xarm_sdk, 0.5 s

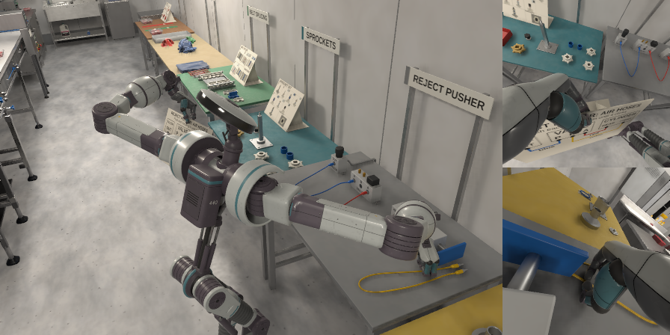R 529 -643 -1, -1 -1 -100, -62 -79 1, 0, tips 24 45 133, 28 67 135, 9 55 93. L 321 643 361, -42 -57 -71, -86 1 50, 0, tips 21 -49 152, 26 -66 154, 7 -67 154. Base. Camera -732 -1092 1240, 55 66 -51, 74 -67 -6
right.set_servo_cartesian([529.2, -642.6, -1.3, 179.5, 0.1, -38.0])
right.set_gripper_position(0)
right.move_thumb(24.4, 44.6, 133.2)
right.move_index(27.8, 67.0, 134.8)
right.move_middle(8.9, 54.5, 92.5)
left.set_servo_cartesian([320.9, 643.1, 361.4, 144.5, -29.8, -71.0])
left.set_gripper_position(0)
left.move_thumb(20.5, -48.8, 152.1)
left.move_index(25.6, -65.6, 154.5)
left.move_middle(7.2, -66.5, 154.5)
base.move(0.0, 0.0, 0.0)

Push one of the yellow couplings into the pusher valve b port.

right.set_servo_cartesian([529.4, -642.5, 3.6, 179.5, 0.2, -38.0])
right.move_thumb(25.2, 55.7, 129.2)
right.move_index(29.6, 58.0, 131.6)
right.move_middle(8.9, 54.5, 90.5)
left.set_servo_cartesian([321.2, 642.7, 362.1, 144.3, -29.7, -70.9])
left.move_thumb(23.6, -81.5, 136.4)
left.move_index(28.7, -45.4, 145.4)
left.move_middle(7.2, -55.8, 149.3)
